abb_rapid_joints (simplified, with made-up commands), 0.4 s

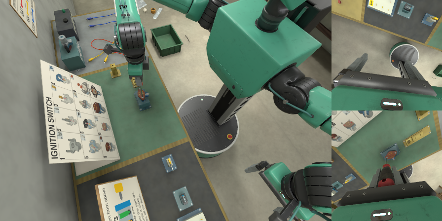R joints 112 36 -96 110 109 -91 101, 512 -121 217, 0 0 -100, -47 -88 0, 32. L joints 9 105 13 126 116 -99 39, 372 423 255, 0 0 -100, 0 -100 0, 110. Torso joints 581. Base. Camera 631 279 765, -24 -37 -90, -87 49 3
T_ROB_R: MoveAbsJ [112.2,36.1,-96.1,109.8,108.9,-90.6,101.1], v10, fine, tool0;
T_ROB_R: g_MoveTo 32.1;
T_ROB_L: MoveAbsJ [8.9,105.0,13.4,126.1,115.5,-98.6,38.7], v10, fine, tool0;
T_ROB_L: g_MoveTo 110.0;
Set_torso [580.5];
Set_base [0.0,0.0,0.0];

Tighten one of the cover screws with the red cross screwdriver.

T_ROB_R: MoveAbsJ [108.4,36.4,-91.0,109.7,107.1,-94.0,46.1], v60, fine, tool0;
T_ROB_R: g_MoveTo 7.5;
T_ROB_L: MoveAbsJ [9.0,105.2,13.6,125.9,115.8,-98.7,38.6], v10, fine, tool0;
Set_torso [578.4];
Set_base [0.0,-0.2,0.0];
